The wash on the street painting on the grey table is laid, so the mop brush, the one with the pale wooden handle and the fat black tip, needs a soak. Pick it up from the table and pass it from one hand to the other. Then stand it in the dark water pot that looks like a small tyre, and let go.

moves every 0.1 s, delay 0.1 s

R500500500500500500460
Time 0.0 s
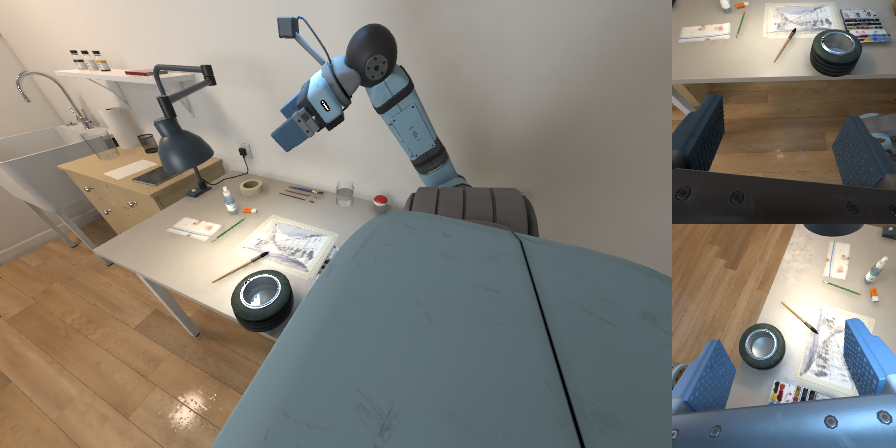C539 R477535354419558506498487599094e577582376 L370577266538541583586517452094e403618166

R498503501500500500460
R496508502500500500460
R491518504500499500480
R486528507499498500500
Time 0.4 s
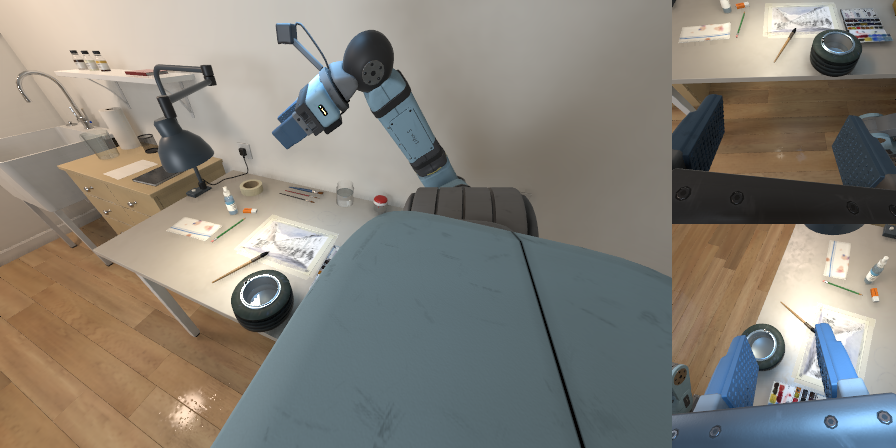C539 R476538355419558506498487599044e577583376 L370577266538541583586517452094e403618166

R481537509499495500500
R477545510499492499500
R476548510498490499500e508515487
R475549510498488499500e506510490
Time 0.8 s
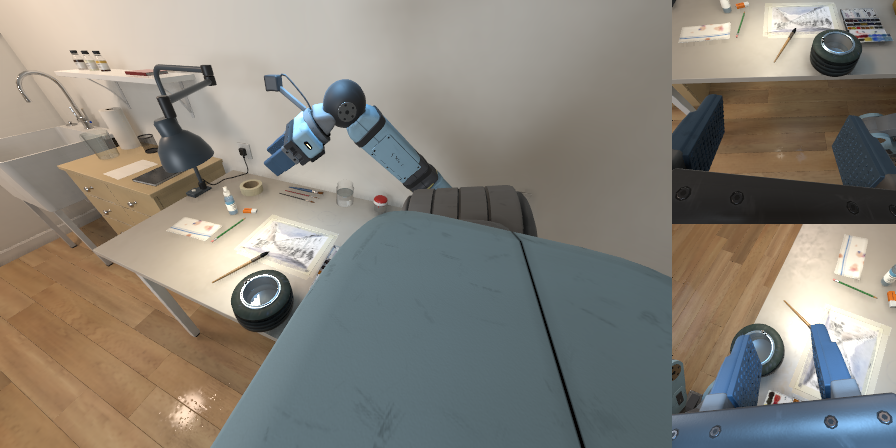C539 R465558359419559495486489598045e581593369 L370577266538541583586517452094e403618166

R475549510498486499500e502506495
R476549510498485499500
R476549511499486498500
R475548511500486497500
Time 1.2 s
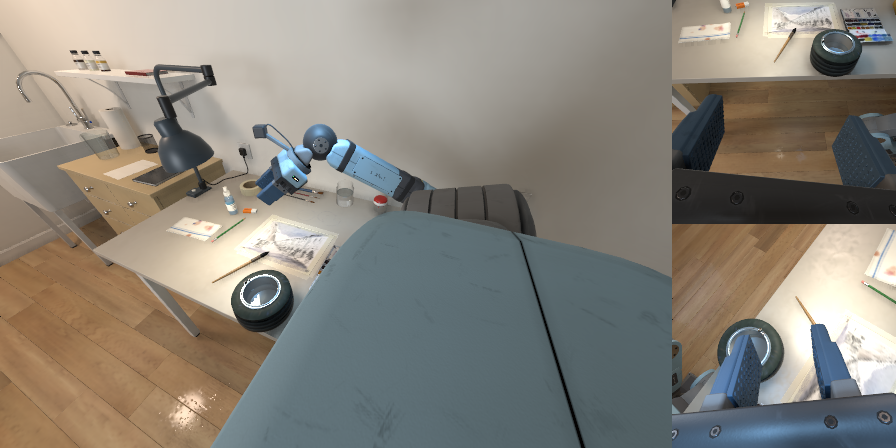C539 R455578363423560478467492594045e581594368 L370577266538541583586517452094e403618166

R475548510500485495500
R476548511501485494500
R476549512501486493500e471499514
R475549512501488493500e465511509
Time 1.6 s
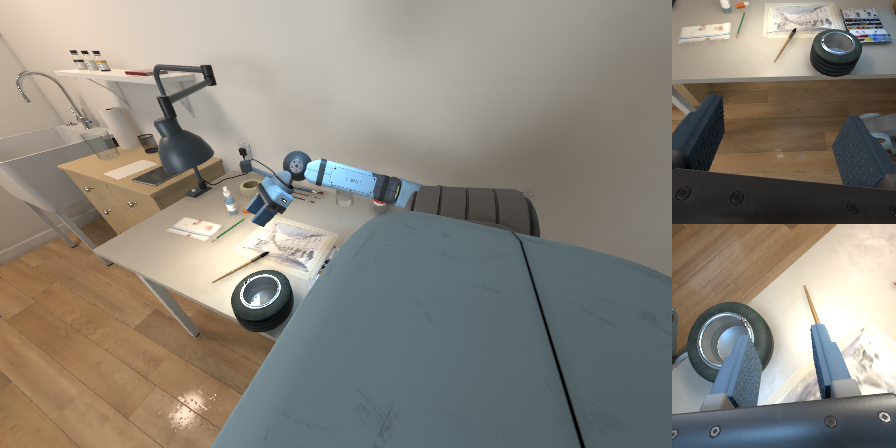C539 R444600368435566463446495584045e573590374 L370577266538541583586517452094e403618166

R475548512501491494500e463518503
R474548512501494494500e464523498
R475543511501496496500
R478537510501499498500
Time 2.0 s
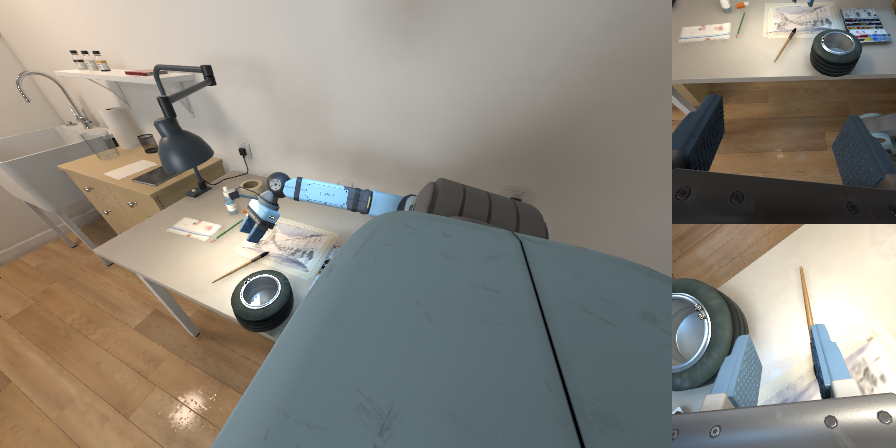C539 R433621373447572455436500577045e557598376 L370577266538541583586517452094e403618166

R483528508
R489517505501500499500
R494508503
R498502501
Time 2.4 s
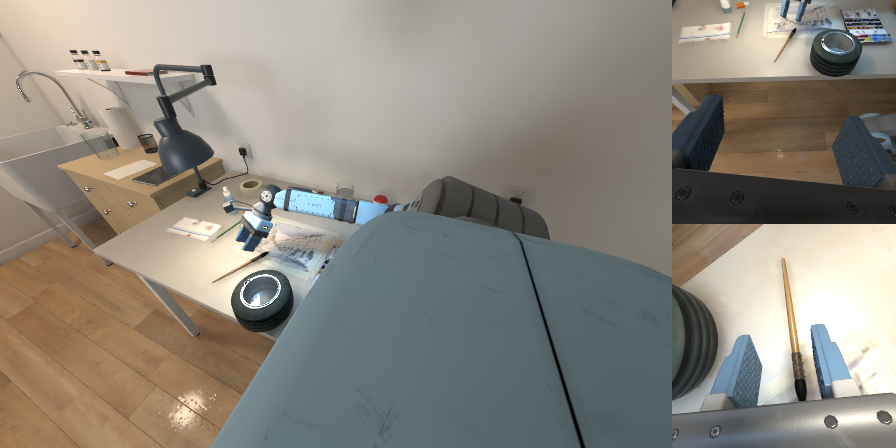C539 R426632375449573456435500576045e548604374 L370577266538541583586517452094e403618166

R500501500
hold
hold
R499503500
R498508499
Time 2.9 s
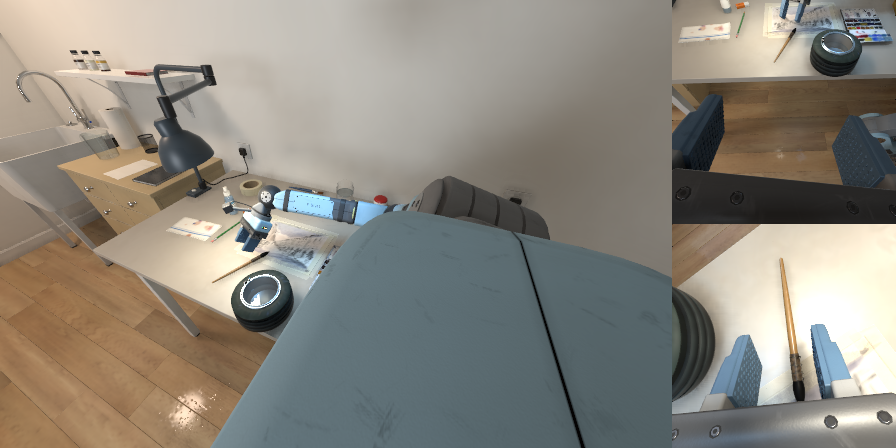C539 R426633376449574456435500576045e547605374 L370577266538541583586517452094e403618166

R496518498
R494527496500501501500
R493531495
R493529495
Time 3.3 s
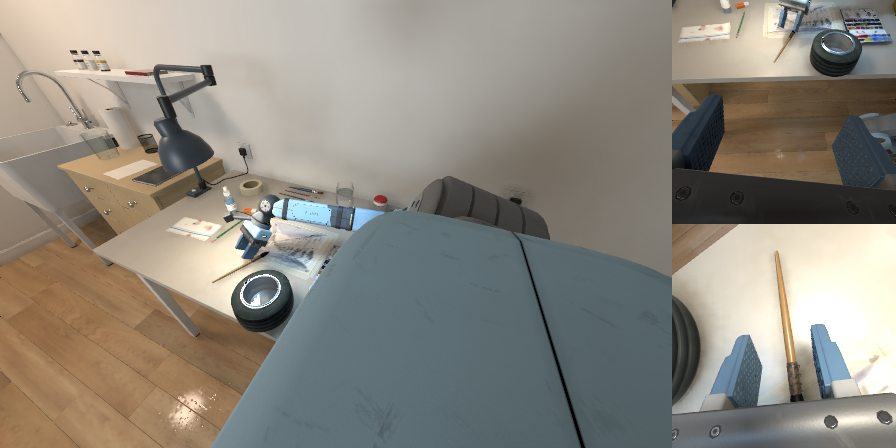C539 R424642374448573456436500577045e546608371 L370577266538541583586517452094e403618166

R495522496
R497514498
R499507499
hold
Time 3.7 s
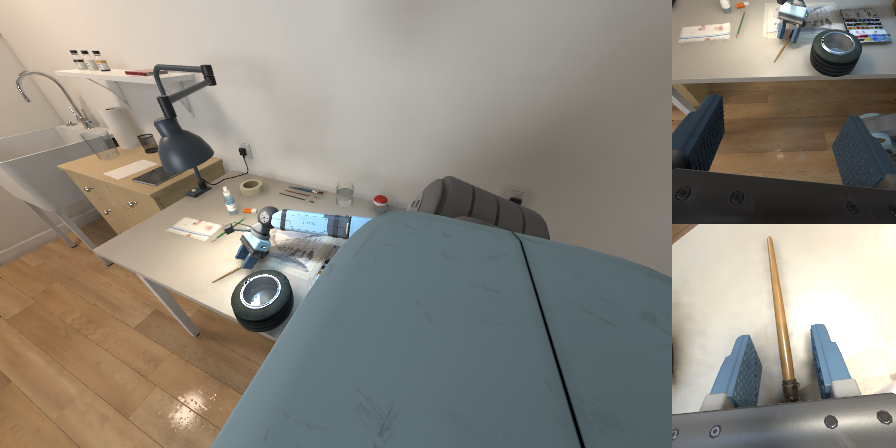C539 R422651373448573456436500577045e543612368 L370577266538541583586517452094e403618166

R500501500
hold
R500500500500500500460
R500500500500500500460
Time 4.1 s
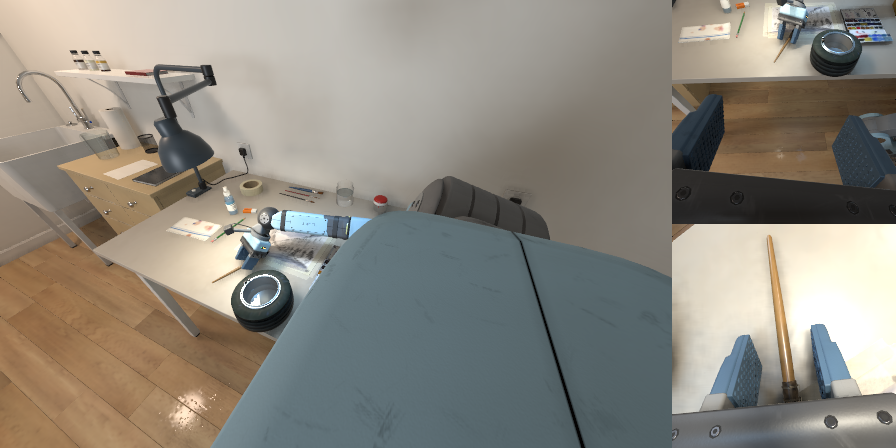C539 R422651373448573456436500577045e543612368 L370577266538541583586517452094e403618166

R500500500500500500460
R500500500500500500461
hold
hold
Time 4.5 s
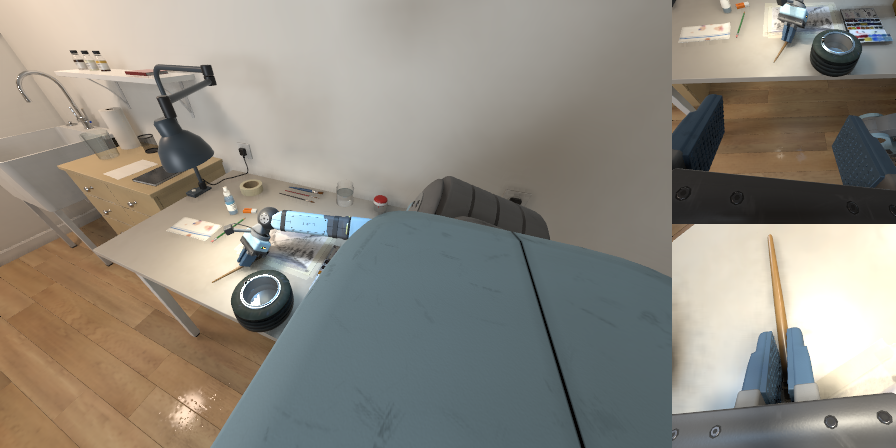C539 R422651373448573456436500577009e543612368 L370577266538541583586517452094e403618166

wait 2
R500496500 L503501505500500500460
R500491499 L508504511500501500460
R501483499e502497502 L516507521500502501460
R501475497499500501500 L522510531499504502460
